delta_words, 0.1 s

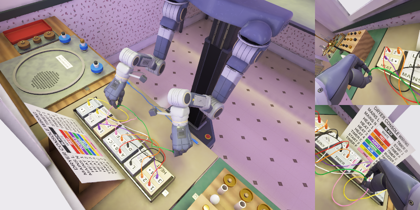R -139 777 614, 0 100 3, -61 2 -79, 0, tips 14 37 125, 16 58 126, 7 45 64, -10 42 57, -22 41 52. L 122 777 384, 0 100 0, -16 0 99, 0, tips 14 -37 124, 16 -59 125, 7 -44 64, -10 -42 58, -21 -41 53. Base. Camera 920, 5 78 63, 100 -7 0

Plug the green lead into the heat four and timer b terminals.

R left 1 up 4 near 28 tipnear 4 ccw 1 tipright 5t502510497i502491497m500500500r500500500l500500500 L left 19 up 4 near 8 tipnear 1 ccw 7 tipleft 7t500494498i501505498m500500500r500499499l500500500 B500500500
